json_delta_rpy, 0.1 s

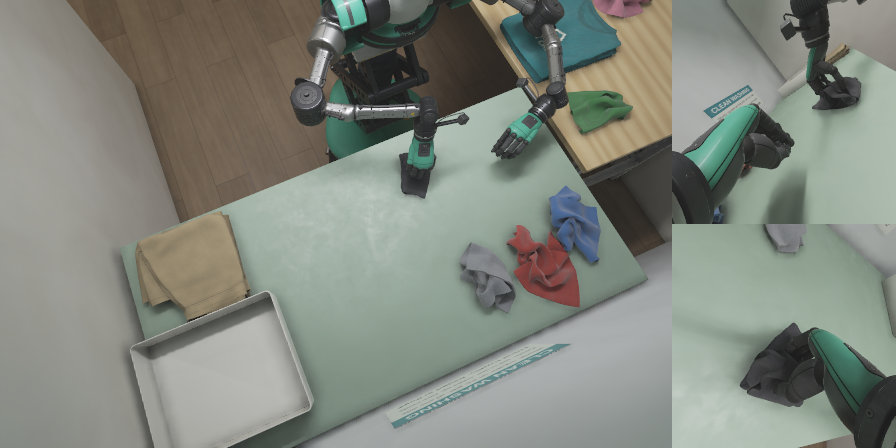R 537 -131 38, -22 10 -97, 89 -38 -24, 32, tips 15 22 124, 21 70 125, 4 69 125, -12 70 121, -27 71 109. L 608 87 77, 19 -53 -82, -28 78 -57, 0, tips 12 -43 123, 22 -50 125, 3 -51 125, -12 -50 122, -27 -53 109. Base. Camera 944 -578 1206, -27 10 -96, 40 92 -2

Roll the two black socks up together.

{"right": {"position": {"x": 2.1, "y": -0.9, "z": -0.3}, "rotation": {"roll": -0.7, "pitch": -1.6, "yaw": 0.0}, "grip": 0.46, "middle": {"middle_x": 0.0, "middle_y": 0.9, "middle_z": 0.0}, "little": {"little_x": 0.0, "little_y": 1.1, "little_z": 0.0}}}
